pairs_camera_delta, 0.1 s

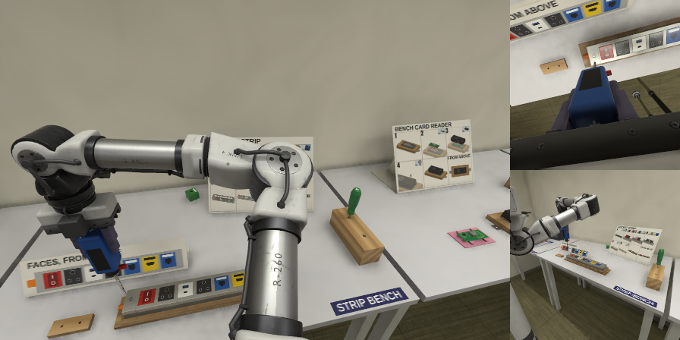R -317 160 482, 2 85 52, 98 -11 15, 42. Base. Camera 646, 0 -85 -53

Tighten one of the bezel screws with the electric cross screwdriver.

position x=+0 y=+5 z=+11 rotation rx=+0.0 ry=-0.7 rz=+0.2 grip=-10 | base forward=+0 left=+0 turn_left=+0.0
